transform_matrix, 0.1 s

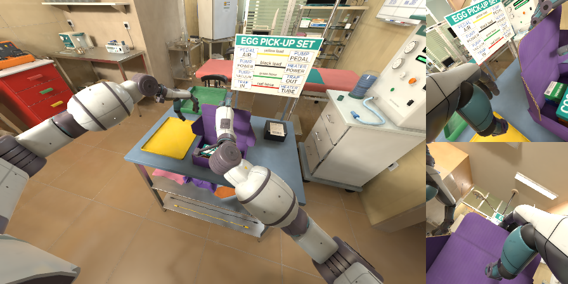R 733 128 259, 86 13 -50, 50 7 87, 71, tips 21 13 153, 30 106 154, 6 103 154. L 792 325 204, 16 -18 -97, -82 52 -23, 60, tips 21 -18 153, 29 -98 154, 6 -98 154. Base. Head 16 44. Camera 190 23 636, 69 20 -69, 28 -96 0
right matrix: -0.145 0.496 0.856 0.733 0.989 0.073 0.125 0.128 -0.001 0.865 -0.501 0.259; gripper: 0.071; thumb: 0.021 0.013 0.153; index: 0.030 0.106 0.154; middle: 0.006 0.103 0.154
left matrix: -0.549 -0.821 0.156 0.792 -0.833 0.522 -0.183 0.325 0.069 -0.231 -0.971 0.204; gripper: 0.060; thumb: 0.021 -0.018 0.153; index: 0.029 -0.098 0.154; middle: 0.006 -0.098 0.154
base: 0.000 0.000 0.000
head: 0.281 0.768

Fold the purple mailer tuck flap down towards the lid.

right matrix: -0.143 0.497 0.856 0.709 0.990 0.075 0.122 0.129 -0.004 0.864 -0.503 0.252; gripper: 0.069; thumb: 0.022 0.013 0.153; index: 0.030 0.102 0.155; middle: 0.006 0.103 0.155
left matrix: -0.548 -0.821 0.157 0.792 -0.833 0.522 -0.182 0.325 0.068 -0.231 -0.971 0.204; gripper: 0.061; thumb: 0.021 -0.017 0.153; middle: 0.006 -0.098 0.155
